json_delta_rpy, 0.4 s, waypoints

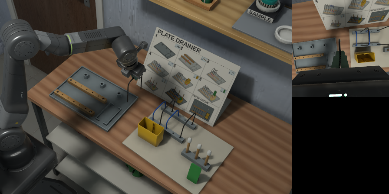R 542 -270 274, 33 1 -94, -5 -100 -3, 3. Base. Camera -339 -870 1429, 54 33 -77, 56 -83 4

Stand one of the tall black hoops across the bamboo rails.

{"arm": {"position": {"x": -32.1, "y": 149.6, "z": -29.4}, "rotation": {"roll": -0.5, "pitch": 0.4, "yaw": 1.0}, "grip": 0.00}, "base": {"forward": -0.1, "left": 0.2, "turn_left": 0.0}}
